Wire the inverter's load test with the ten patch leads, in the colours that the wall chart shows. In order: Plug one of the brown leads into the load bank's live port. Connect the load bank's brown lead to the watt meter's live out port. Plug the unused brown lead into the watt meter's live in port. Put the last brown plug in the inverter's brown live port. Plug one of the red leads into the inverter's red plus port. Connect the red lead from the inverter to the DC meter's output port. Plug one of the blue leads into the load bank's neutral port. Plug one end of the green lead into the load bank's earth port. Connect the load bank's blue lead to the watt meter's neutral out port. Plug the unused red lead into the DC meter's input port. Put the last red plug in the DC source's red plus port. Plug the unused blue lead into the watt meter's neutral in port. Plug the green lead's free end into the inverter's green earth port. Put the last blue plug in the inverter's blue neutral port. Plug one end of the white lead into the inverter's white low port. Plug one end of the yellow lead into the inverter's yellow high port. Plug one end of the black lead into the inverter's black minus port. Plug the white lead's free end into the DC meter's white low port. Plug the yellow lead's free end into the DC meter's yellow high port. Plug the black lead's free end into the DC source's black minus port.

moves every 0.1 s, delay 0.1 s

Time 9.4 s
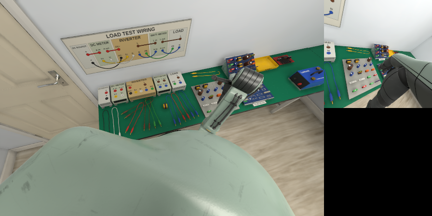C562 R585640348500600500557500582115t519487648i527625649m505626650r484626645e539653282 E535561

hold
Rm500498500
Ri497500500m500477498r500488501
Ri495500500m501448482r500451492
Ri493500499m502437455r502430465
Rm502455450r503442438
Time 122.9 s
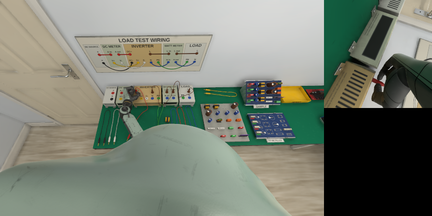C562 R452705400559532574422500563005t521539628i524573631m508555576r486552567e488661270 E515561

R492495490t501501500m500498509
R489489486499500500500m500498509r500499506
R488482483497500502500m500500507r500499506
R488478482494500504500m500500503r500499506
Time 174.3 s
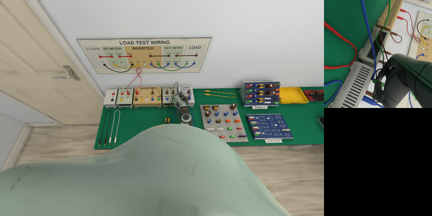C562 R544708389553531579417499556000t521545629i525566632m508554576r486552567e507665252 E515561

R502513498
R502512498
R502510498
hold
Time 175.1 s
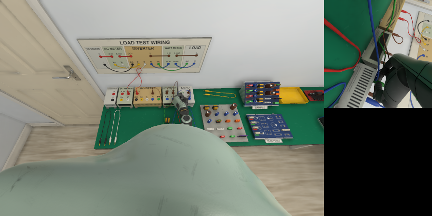C562 R543709388553531579417498556000t521545629i525566632m508554576r486552568e507665251 E515561

R500500500t501494500i499507498m500499510r500497509
Rt501490501i499511499r500500508
Rt500489502i498512500m500500503r500499507
Rt500494500i499509501m499500503
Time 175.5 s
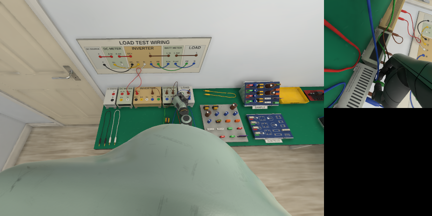C562 R543710388553531579417498556006t522538629i524574630m508553586r486550577e507665251 E515561

Rt500499499i499505500m499500504
R499499498
R496498495t500501500i500501500
R493494490i500499500
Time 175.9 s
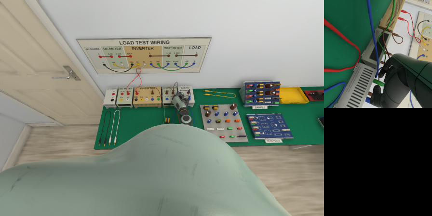C562 R543709387553531579417498556013t522535628i523581630m508553589r486548580e506665250 E515561

R491489486
R488483482498498500500i500498501
R486477479496496501500i500497501
R488474478493493502500i500497500
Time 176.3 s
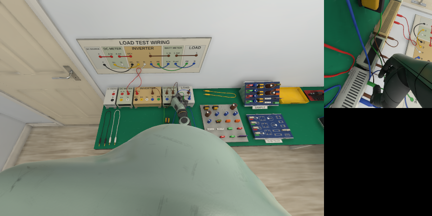C562 R537702379550534579415500553011t522535629i523579631m508553590r486548580e502665241 E515561

R489474479489490502500
R490477477487490502500
R490481474487490503500
R489487471487489503500
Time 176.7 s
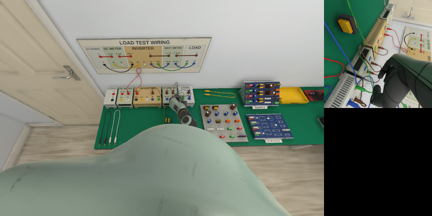C562 R532692368536550579408505539010t522535629i523578631m508553590r486548580e500665238 E515561

R489493469487489503500
R489498469487490503500
R488503469487490503500
R489508469487489503500
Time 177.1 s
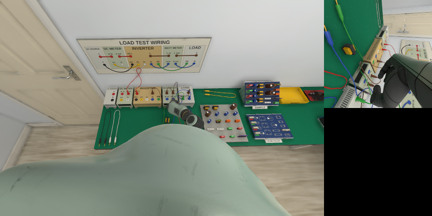C562 R527691356524564573404507525010t522535629i523578631m508553590r486548580e499665237 E515561

R489511469487489503500
R490514470487489503500
R490516472487489503500
R490518473487489503500
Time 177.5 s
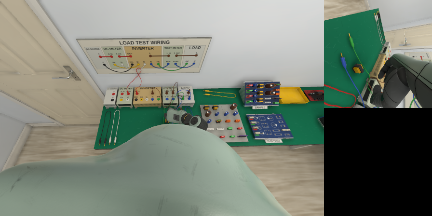C562 R521698340508579561400506506010t522535629i523578631m508553590r486548580e499665238 E515561

R491519474487489503500
R492519478488490503500
R493518483490492502500
R495516488492494502500
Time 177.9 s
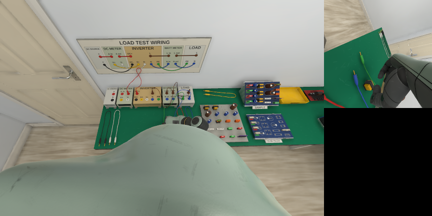C562 R517706330498588548400502492010t522535629i523578631m508553590r486548580e500665240 E515561

R498512493495496501500
R499506497497498500500
hold
R500500500
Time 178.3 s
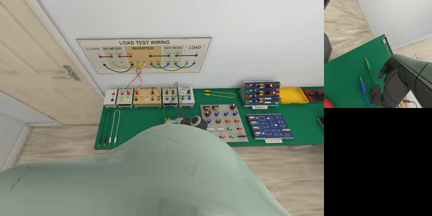C562 R516710327495591542401501487010t522535629i523578631m508553590r486548580e501665241 E515561

hold
R501501501
R502508501500499501500
R503517502
R503523504500498500500
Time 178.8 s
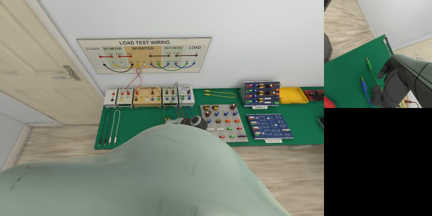C562 R516714327494591542401500486010t522535629i523578631m508553590r486548580e501665242 E515561

R502525506500498500500
R501523505
R500518503500499500500
R500513502
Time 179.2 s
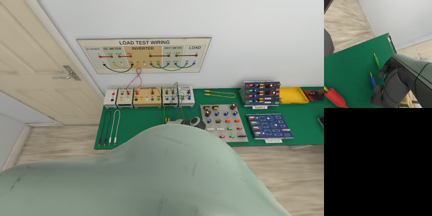C562 R517724329492591542401499483010t522535629i523578631m508553590r486548580e503665244 E515561

R500509501
R500506501
R499504501
hold
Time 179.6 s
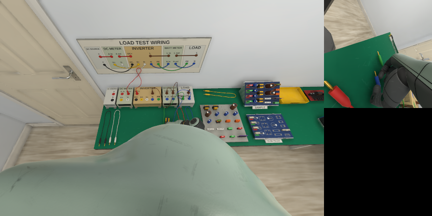C562 R517727330492591542401499483010t522535629i523577630m508553590r486548580e503665245 E515561

R500501500
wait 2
Rt500502500i500497501
Rt500503500i500496501
Rt500503500i500495500
Rt500503500i501495500
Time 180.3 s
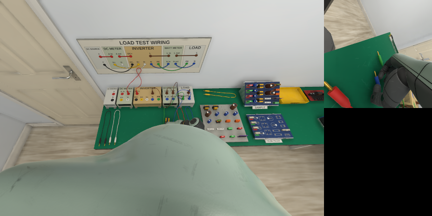C562 R517727330492591542401499483006t522538629i524575631m508553590r486548580e504665245 E515561

Ri501495500
Rt500502500i501495500
Rt500502500i500495501
Rt500503500i500496501
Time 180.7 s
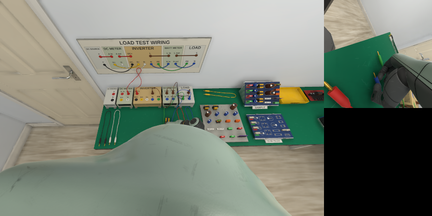C562 R517727330492591542401499483001t522540629i525569630m508553590r486548580e504665245 E515561

Rt500504499i500501500
Rt500501499i500499499
Rt501502498i501496498m500500497r500500497
Rt501504497i501493497m500500496r500500496
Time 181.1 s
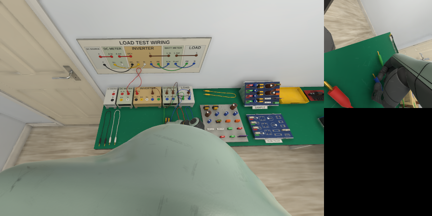C562 R517727330492591542401499483000t522542628i525568629m508553588r486548578e503665245 E515561

Rt501505497i501494498
Rt501506497m500500496r500500496
hold
Rm500500496r500500497
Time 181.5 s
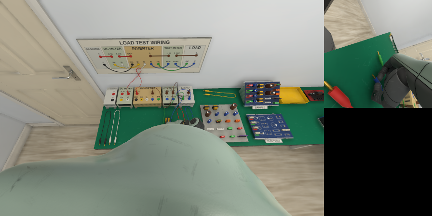C562 R517727330492591542401499483000t523541628i525567630m508553583r486548574e504665245 E515561

Rm500500496r500501497
R501501499499501500500
R501501497498502500500m501500496r500501497
R502501495495505500500
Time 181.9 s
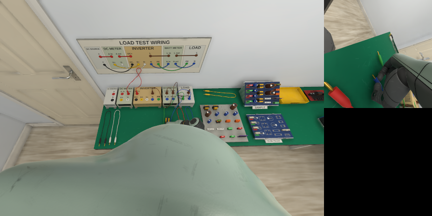C562 R517727329493592540401499486000t522541628i525567630m508553578r486550570e503665245 E515561

R502501493491508501500m500501497r500501497
R502501493489509502500
R503501492487510503500
R503502492486512503500t501506498i501494498r500501499
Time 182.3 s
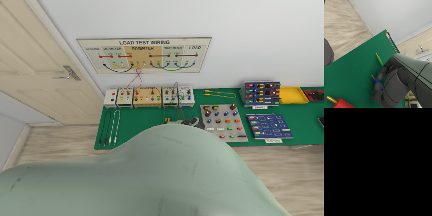C562 R518728326495596526400495499000t522542628i525567630m508554576r486550568e504665245 E515561

R503501492486512502500i501495498m500500499
R503501491486512502500
R503501492486512503500i501494497
R503501493486512503500
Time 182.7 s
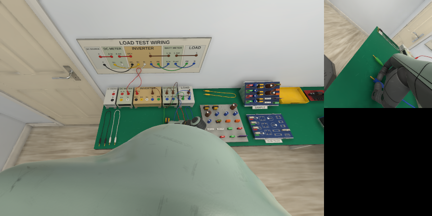C562 R520728321494600503402493521000t522543628i525567630m508554575r486551567e505665247 E515561

R503502494485512503500
R502502495486512503500
R501502496486512502500
R501501496487511502500
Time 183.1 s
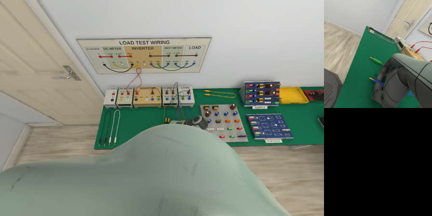C562 R520728318488598483408496540000t523543627i525567630m508554575r486551567e507665250 E515561

R502501497488510502500
R501502498490508502500
R500502500492507502500
R500501500495505501500
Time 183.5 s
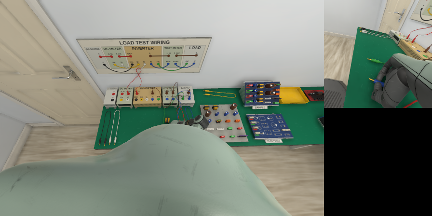C562 R520728317483594472414499550000t523543628i525566630m508554575r486551567e509665253 E515561

hold
hold
hold
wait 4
Rt500503499i501497498
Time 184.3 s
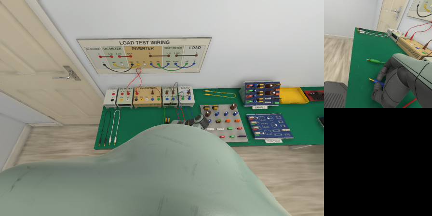C562 R520728317482594471415500552000t523543628i525566630m508554575r486551567e509665253 E515561

Rt500501500i500499500
Rt500499500i500501500
hold
Rt500499500i500501500
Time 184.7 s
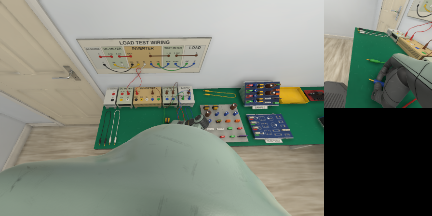C562 R520728317482594471415500552000t523542628i525568630m508554575r486551567e509665253 E515561

Rt500498500i500501500
Rt500497500i499503500
Rt500497500
hold
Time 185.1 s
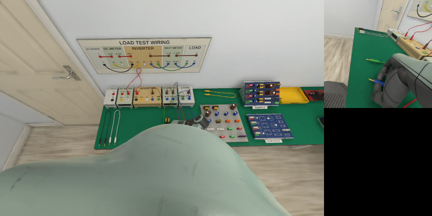C562 R520728317482594471414500552003t523539627i524570630m508554575r486551567e509665253 E515561

Rt500498500
hold
Rt500500501
R501500501t500501500
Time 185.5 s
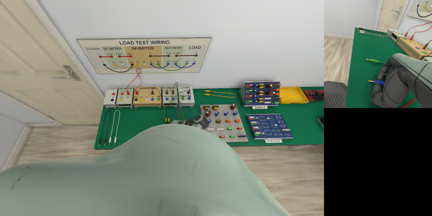C562 R520728317482594471414500552005t523538628i524571630m508554575r486551567e509665253 E515561

R503500504
R503501505t500501500
Rt500501500
Ri500501500m500499502r500499502
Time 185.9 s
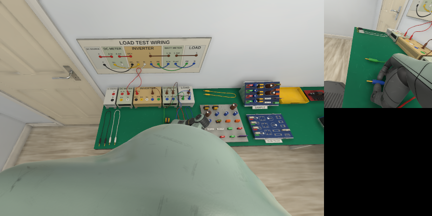C562 R521728318482594471414500552004t523539627i524571630m508554575r486551567e510665254 E515561

Rt500501500
Rm500500502
hold
hold
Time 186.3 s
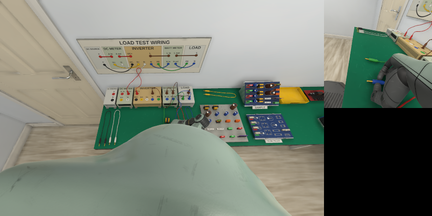C562 R521728318482594471414500552003t523540627i524571630m508553578r486550569e510665254 E515561

Rt499502501i500498501m500499512r500498511
Rt499504501i500496501
Rt499504501
Rt500502500i501498499
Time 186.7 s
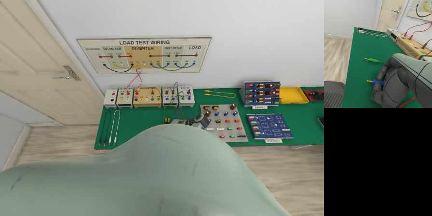C562 R521728318482594471414500552000t523542628i524569631m508552589r486548580e510665254 E515561

Rt501510495i502490494m500500498r500500498
Rt502518490i504483489m500500496r500500496
Rt503521488i504481488
Rm500500496r500500496
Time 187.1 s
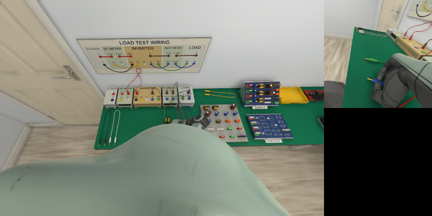C562 R521728318482594471414500552000t523544627i525567629m508552586r486548576e510665254 E515561

Rt502519490i504483490m500500496r500500497
Rt501514493i503487493m500500496r500500497
Rt501515492i503486492m500500496r500501497
R500498500501500499500t502518490i502483490m500500496r500501497
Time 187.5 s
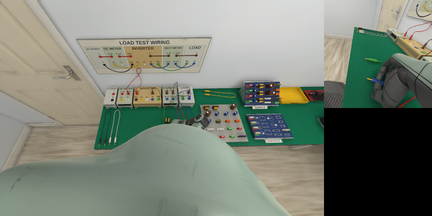C562 R521728318482594471414500552000t523544628i528567630m508552581r486549572e510665254 E515561

R500493500503500498500t502520488i500481489m500500496r500501497
R500486500506500497500t503517491i503484491m500500497r500501497
R501479501509500495500t502513493i502488493m500501497r500501497
R502472502511499494500t502510495i502491495r500501497
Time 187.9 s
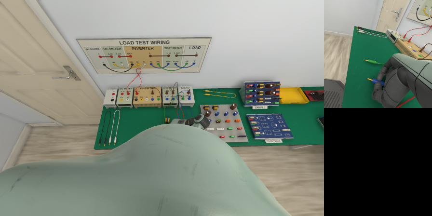C562 R522721319489598482414500552000t523544628i525567630m508553576r486550568e507665250 E515561

R503467504513499493500m500502498r500501498
R503465507515500491500t501512494i502488493m500501500r500502499
R504466511516500491500t502515492i503486491r500501500
R504469516516500491500t502517491i503484490
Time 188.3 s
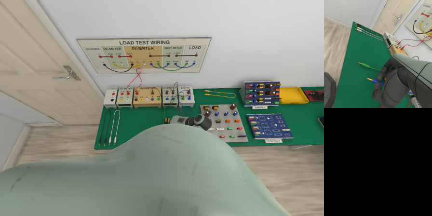C562 R524707323501600502414499551000t523544628i525567631m508554575r486552566e502665243 E515561

R504473522515500491500t502519489i504482488r500500501
R503477527515499492500t502521488i504480487
R503482530516499492500i503480486
R502485532516500491500
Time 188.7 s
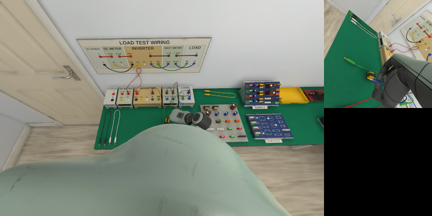C562 R526697335514596525414499550000t523545628i525568631m508554575r486552567e501665241 E515561

R502487533516500491500t503520488
R501488533516500491500
R501490534517500491500
R501491534517500491500
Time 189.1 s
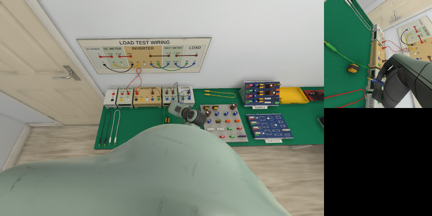C562 R527691351526584547413499550000t523545628i525568631m508554575r486552567e501665241 E515561

R500493534516500491500
R499495534516499491500
R498496535517499491500
R497499535517500491500
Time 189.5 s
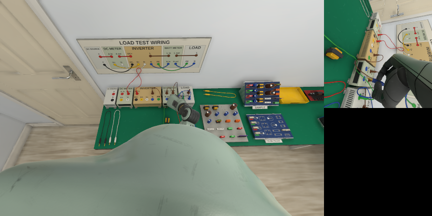C562 R527687370538563568413499549000t523545628i525568631m508554575r486552567e502665241 E515561

R495503535516500491500
R493506533516499491500
R493510530516499492500
R494514524513499493500
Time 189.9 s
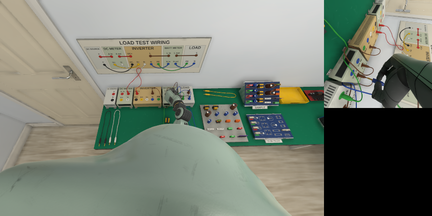C562 R525688383544543579413499549000t523545628i525568631m508554575r486552567e504665243 E515561

R496517514510500494500
R499514506507500496500
R500508501504500498500
Rt502517490i503483488
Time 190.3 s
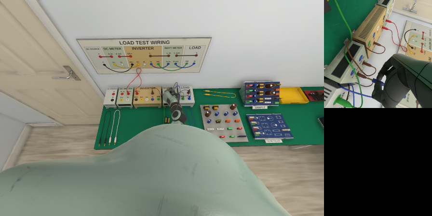C562 R524693387546531583413499549000t523545628i525568631m508554575r486552567e504665244 E515561

Rt502513493i502486491m500501498r500501498
Rt501508496i501490494
Ri499491494m500500499r500500499
Rm500499501r500499501
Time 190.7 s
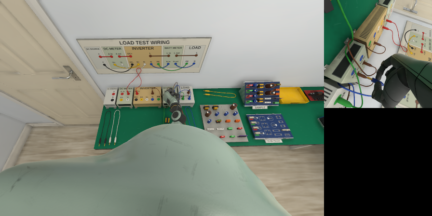C562 R524693387546531583413499549000t523544628i525567630m508555574r486553566e504665243 E515561

hold
hold
R500509500501500501500
R500518500502500502500
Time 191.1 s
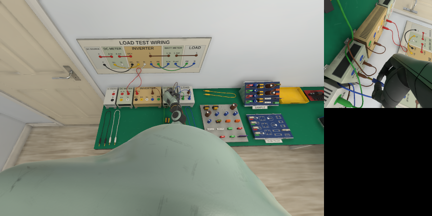C562 R524695387546531583413498549000t523544628i525567630m508554575r486552567e504665244 E515561

R501520500503501502500
R501519501503501502500m500500501
R500515500t502510495i502490494
R500509500
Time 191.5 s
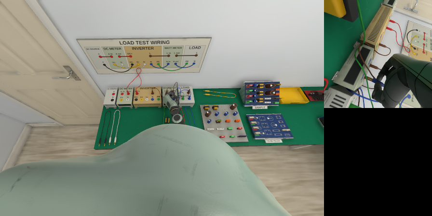C562 R525703387546529584413494549000t523544628i525567630m508554575r486552567e504665244 E515561

R500506500t502509495i502491495
R500505500t501510495i502490495
R500504500
R500504500
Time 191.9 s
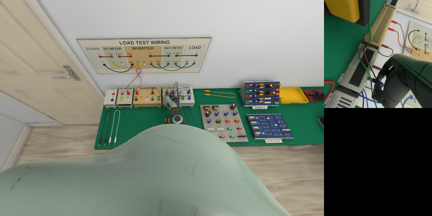C562 R525705388546529584413494549000t522544628i525567631m508554576r486552567e504665245 E515561

R500503500
R500503500
hold
Rt502512494i502488493
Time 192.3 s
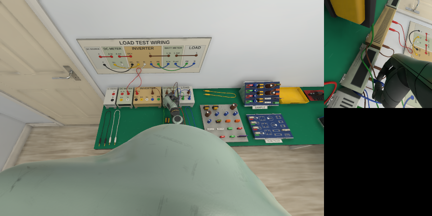C562 R525706388546529584413494549000t522544628i525567631m508554576r486552567e504665246 E515561

Rt502514493i502486492
Rt503516492i504484491
Rt503518490i504482489
Rt504523486i505478484
